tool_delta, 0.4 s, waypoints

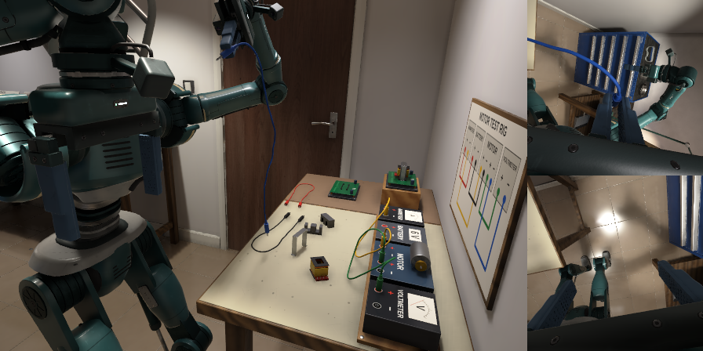R -159 144 326, 0 100 0, -36 0 -93, 110. L -70 -30 686, -11 60 -79, -28 -78 -56, 10. Base. Camera 500, 0 32 95, 100 -1 0

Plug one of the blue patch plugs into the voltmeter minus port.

R500500500 L581462590513531539490 B500500500
